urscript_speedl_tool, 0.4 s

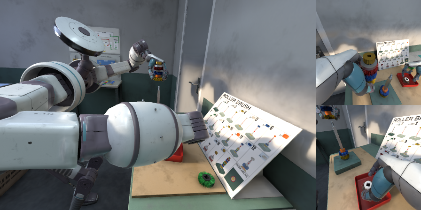R 80 370 562, -43 82 38, 66 0 75, 37, tips 21 19 153, 21 97 155, 9 54 91. L 7 137 924, 5 85 -52, -100 0 -9, 47, tips 21 -24 153, 30 -92 155, 6 -92 154. Base. Camera 1262, 2 33 94, 100 -5 0

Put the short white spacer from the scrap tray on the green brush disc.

speedl(in_tool([0.026, 0.000, -0.039, 0.00, 0.00, 0.00]), a=5) # right
rq_move(177) # right
set_thumb([0.000, 0.000, 0.000]) # right
set_index([0.000, 0.000, 0.000]) # right
set_middle([0.000, 0.001, 0.002]) # right
speedl(in_tool([0.000, 0.000, 0.000, 0.00, 0.00, 0.00]), a=5) # left
rq_move(186) # left
set_thumb([0.000, 0.000, 0.000]) # left
set_index([0.000, 0.000, 0.000]) # left
set_middle([0.000, 0.000, 0.000]) # left
set_base([0.000, 0.000, 0.000])
